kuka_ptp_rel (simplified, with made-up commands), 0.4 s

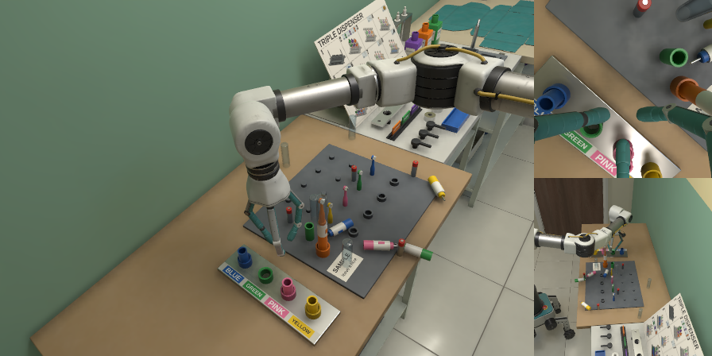R joints 84 40 -83 68 -93 93 41, 625 -229 940, -7 2 -100, -97 24 7, 33, tips 0 -23 199, 20 12 199, -20 12 200. Torso joints 380. Base. Camera 452 269 1610, 25 -70 -67, -96 -24 -11

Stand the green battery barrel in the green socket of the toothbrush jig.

PTP_REL {A1 -1.91, A2 7.94, A3 0.55, A4 4.60, A5 1.30, A6 0.10, A7 0.83}
GRIP(33.9)
SET_thumb({thumb_x 0.0, thumb_y -0.8, thumb_z 1.0})
